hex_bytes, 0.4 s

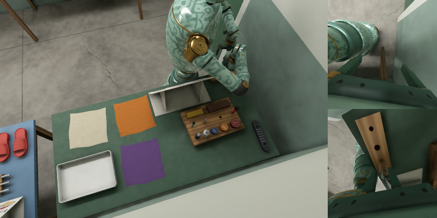R 416 1104 765, -24 97 -4, 15 0 -99, 32. L 471 1153 965, 0 100 0, 100 0 5, 110. Base. Camera 2000, 0 92 39, 100 0 0

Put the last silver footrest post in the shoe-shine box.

7FB8068AA800800800B63800800800800800800000800800800
